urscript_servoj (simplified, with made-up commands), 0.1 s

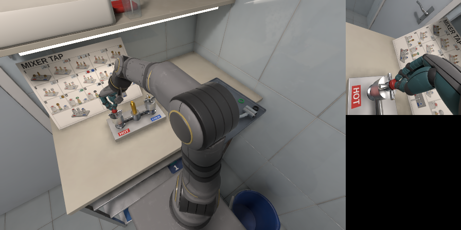R joints 43 4 44 107 29 44 -56, 484 73 141, 0 -1 -100, 77 64 -1, 0, tips 13 34 104, 20 47 106, 6 46 105. Torso joints 463. Base. Head -34 50. Camera 3 115 591, 53 -36 -76, -56 -83 0
servoj([0.7511, 0.0720, 0.7658, 1.8677, 0.5017, 0.7712, -0.9791])
rq_move(254)
set_thumb([0.013, 0.034, 0.104])
set_index([0.020, 0.047, 0.106])
set_middle([0.006, 0.046, 0.105])
set_torso([0.463])
set_base([0.000, 0.000, 0.0000])
set_head([-0.6001, 0.8712])

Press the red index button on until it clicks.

servoj([0.7468, 0.0861, 0.7659, 1.8809, 0.4997, 0.7473, -0.9863])
rq_move(249)
set_thumb([0.013, 0.032, 0.104])
set_middle([0.006, 0.047, 0.105])
set_base([0.000, 0.000, -0.0001])
set_head([-0.6024, 0.8718])
